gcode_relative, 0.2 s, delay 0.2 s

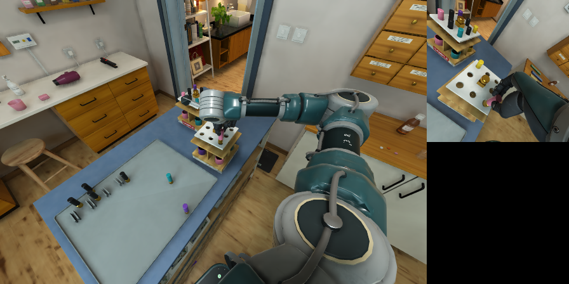R 486 -369 253, 1 0 -100, 39 -92 0, 11, tips 15 34 124, 23 58 125, 6 62 125, -10 43 56, -22 42 51. Base. Head -39 48. Camera 157 -55 713, 50 -42 -76, -63 -78 2

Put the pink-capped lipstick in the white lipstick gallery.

G91 G1 X0.1 Y-0.2 Z-2.9 A-1.0 B-0.4 C0.0 S0.0
